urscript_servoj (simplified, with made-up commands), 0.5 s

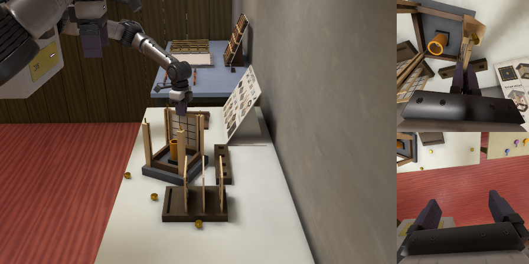R joints 109 57 -74 134 121 -104 77, 319 -227 642, 0 0 -100, 9 -100 0, 94. L joints 57 56 -83 102 67 -73 21, 468 321 232, 1 0 -100, 44 90 0, 5. Torso joints 527. Base. Camera 577 -1088 854, -3 89 -45, 100 2 -2
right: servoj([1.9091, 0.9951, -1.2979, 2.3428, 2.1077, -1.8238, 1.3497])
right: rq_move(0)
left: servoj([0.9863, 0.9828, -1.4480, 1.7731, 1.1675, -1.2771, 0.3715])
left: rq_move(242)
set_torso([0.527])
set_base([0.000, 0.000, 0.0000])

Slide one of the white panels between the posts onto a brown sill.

left: servoj([0.9855, 0.9815, -1.4488, 1.7706, 1.1671, -1.2757, 0.3708])
left: rq_move(185)
set_base([0.000, 0.000, -0.0002])
